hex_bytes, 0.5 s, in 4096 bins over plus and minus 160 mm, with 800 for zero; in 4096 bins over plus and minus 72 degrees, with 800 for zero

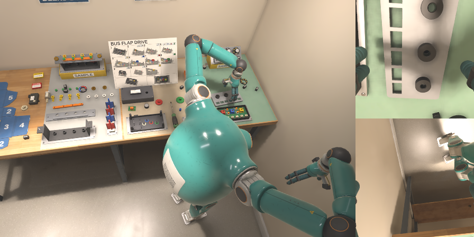R 642 972 351, 0 100 0, -100 0 -9, 126, tips 0 -75 146, 12 74 147, -12 74 147. L 426 1151 983, -1 100 0, -29 0 96, 108, tips 0 63 145, 12 -62 147, -12 -62 147. Base. Camera 1217, 7 83 55, 100 -8 0

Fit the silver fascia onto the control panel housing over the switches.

8008008008008008000008008008008008008008008008007F080C912800800800246800800800800800800800800800800800800
